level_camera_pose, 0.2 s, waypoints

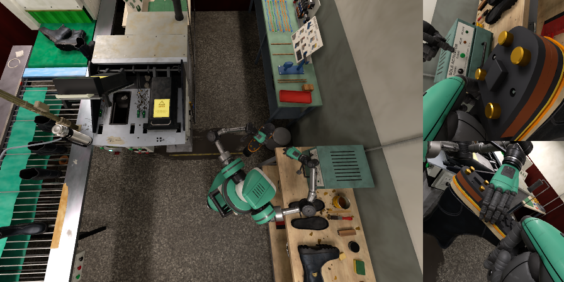R 582 1255 258, -9 97 24, -74 -23 63, 0, tips 21 44 80, 18 47 124, 6 44 74, -10 40 66, -22 39 59. L 415 1310 389, 31 91 28, -71 3 70, 81, tips 17 -2 124, 21 -98 125, 4 -99 125, -12 -101 122, -28 -94 107. Base. Camera 2448, 1 96 27, 100 -1 0
R645814314491597524426477563000t500500500i500500500m500500500r500500500l500500500 L604828347531591528429503570081t500500500i500500500m500500500r500500500l500500500 B500500500

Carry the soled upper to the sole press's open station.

R645814314491596525426477563000t501500500i500501501l500500501 L602827345535591524438503579067t499444486i500531501m499518499r500508501
